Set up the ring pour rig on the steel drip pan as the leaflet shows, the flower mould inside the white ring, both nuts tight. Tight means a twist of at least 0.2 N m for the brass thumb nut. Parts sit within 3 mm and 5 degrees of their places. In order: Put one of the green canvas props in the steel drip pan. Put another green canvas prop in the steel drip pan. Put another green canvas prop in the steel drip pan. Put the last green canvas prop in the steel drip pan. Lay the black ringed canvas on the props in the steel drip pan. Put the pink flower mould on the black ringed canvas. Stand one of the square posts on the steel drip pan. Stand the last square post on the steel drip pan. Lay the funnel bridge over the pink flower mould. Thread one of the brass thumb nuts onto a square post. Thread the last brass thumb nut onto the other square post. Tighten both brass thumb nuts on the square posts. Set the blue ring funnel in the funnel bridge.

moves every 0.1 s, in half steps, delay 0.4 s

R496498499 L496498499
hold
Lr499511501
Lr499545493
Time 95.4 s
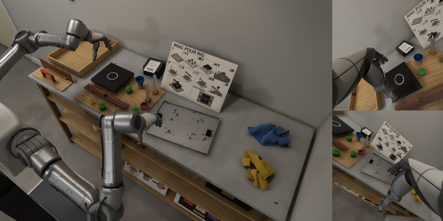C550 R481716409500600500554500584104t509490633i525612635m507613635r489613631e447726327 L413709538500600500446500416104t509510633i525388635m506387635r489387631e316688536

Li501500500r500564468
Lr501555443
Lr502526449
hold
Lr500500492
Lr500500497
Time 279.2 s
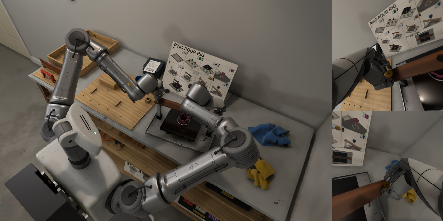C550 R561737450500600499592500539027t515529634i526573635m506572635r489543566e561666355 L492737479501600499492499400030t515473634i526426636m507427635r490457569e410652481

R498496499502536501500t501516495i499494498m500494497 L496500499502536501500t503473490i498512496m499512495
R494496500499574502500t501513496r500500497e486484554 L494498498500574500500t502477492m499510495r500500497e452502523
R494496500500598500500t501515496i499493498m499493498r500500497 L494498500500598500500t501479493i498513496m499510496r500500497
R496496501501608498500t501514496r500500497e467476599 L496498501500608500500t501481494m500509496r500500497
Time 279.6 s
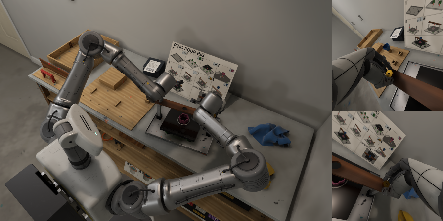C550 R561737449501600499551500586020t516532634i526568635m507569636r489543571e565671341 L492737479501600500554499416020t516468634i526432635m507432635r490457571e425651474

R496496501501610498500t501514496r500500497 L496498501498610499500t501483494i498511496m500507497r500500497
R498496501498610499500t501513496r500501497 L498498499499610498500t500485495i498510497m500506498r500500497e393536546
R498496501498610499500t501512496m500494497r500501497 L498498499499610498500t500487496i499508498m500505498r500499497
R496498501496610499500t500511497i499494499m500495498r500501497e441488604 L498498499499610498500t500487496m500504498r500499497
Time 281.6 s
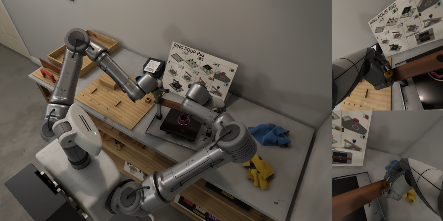C550 R561737450501600499592500538029t515528634i526574635m506574635r489543568e557659356 L492737479501600498492499400028t515471634i525426635m506428635r490457567e410652481

R496498501502536501500t502522493i498489497m500490496r500500497 L494498500499536502500t501486496i499505498m500506497r500500497
R494496500502574501500t503527491i498486496m500488495r500500497 L494498500500574500500t502480494i499507497m499509496
R494496500500598500500t502523492i498487496r500500497e472478582 L494498500500596500500t501484495i499507498m499508497r500500497e427508537
R496498501500608500500t502522493r500500497 L496498499500608500500t501487496i499509498r500500497
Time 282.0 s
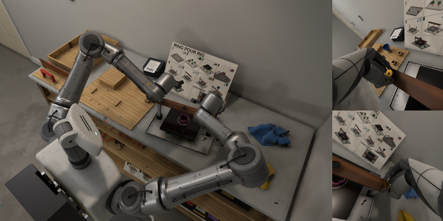C550 R561737449500600500551500586021t515532634i526569636m506568635r489544571e562664341 L492737479501600500553500415021t516468634i525430635m507431636r490456571e425651474

R496496501499610498500t501518494i499490497m499492497r500500497e452476609 L496498499498612499500t500487496r500500497e396528549
R496496501498610499500t501516495i499491497m499493497r500500497 L498498501499610498500t500488496m500506498r500500497
R496498501498612499500t501513496i499493498m500495498r500501497e448496610 L498498501499610498500t500489497i499508498m500505499r500500497e395542540
R498498501498612499500t500510497i499494498m500496498r500501497 L498498499499610498500t500490497i499507498m500504499r500499497
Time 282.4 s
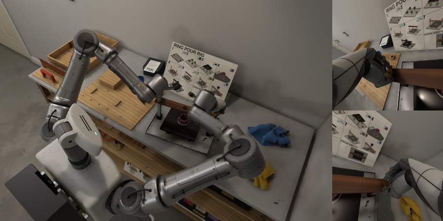C550 R561737449499600501585500553016t516535633i525569635m507566634r489544568e559660350 L492737479499600500509500400016t516464634i525430635m506433634r490456568e415651478

R498498499496606499500t500507498i499496499m500497499r500500498e452516594 L499498498499606498500t500493498i499505499m500503499r500500498
R499498498496586499500t500503500i500498500m500499500r500499501e451508577 L499498498499588498500t500497499i500502499m500501499r500500501
R499498498498562499500t500501500i500501500m499500500r500499502e452498559 L499498498499564498500t500500499i500499500m500500499
R499498498500534500500t500500499 L499498498499534498500t500501500m500499500r500500502
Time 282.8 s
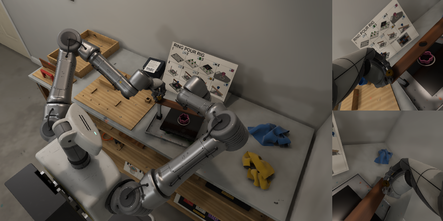C550 R561737449499600502596501474016t516535634i526568635m506566634r489544564e549657371 L492737479499600500433499426016t516465634i526431635m506434635r490456564e394658487

R501498498500512500500i500501500m500501500 Li500499500m500498500
R501498496t500499500i500501500 L501498496498502499500t500501500i500499500
Rt500498500i500503500m500503500 Lt500503500i500497500m500496500
Rt499495501i500504500m500506500r500500502 Lt499504500i500496500m500496500
